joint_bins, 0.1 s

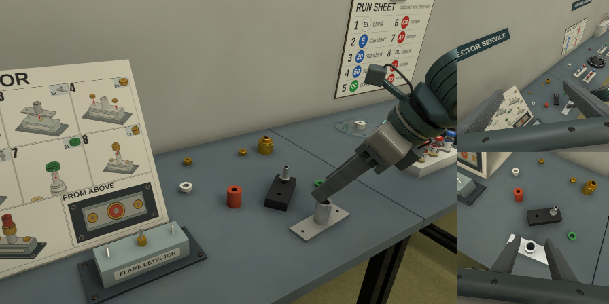R joints 76 70 -88 137 -130 65 57, 541 -293 80, 53 16 -83, 29 -96 0, 51. L joints 106 30 -45 112 -94 91 46, 555 38 590, 60 -58 -55, -67 -74 5, 128. Torso joints 708. Camera 238 143 402, 72 -52 -46, -57 -82 3

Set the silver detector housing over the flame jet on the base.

124 127 127 127 124 125 128 102 128 128 128 128 128 128 128 255 128
